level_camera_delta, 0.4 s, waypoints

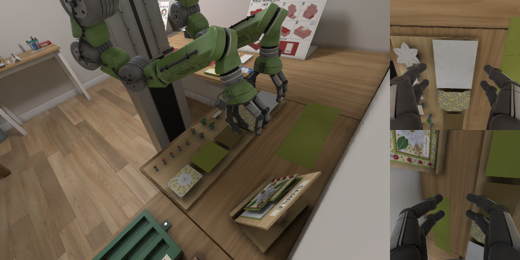R 98 403 417, 27 91 -31, -71 40 57, 44, tips 18 -30 146, 18 30 146, -18 30 146, -18 -30 146. L 201 434 640, 0 100 0, 72 0 -70, 109, tips 18 63 147, 18 -62 147, -18 -62 147, -18 62 147. Base. Camera 1312, -12 67 73, 98 18 0

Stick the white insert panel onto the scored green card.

R500500500500500500501t500499500i500500500m500500500r500500500 L500523500500500500501t500500500i500500500m500500500r500500500 B500500500
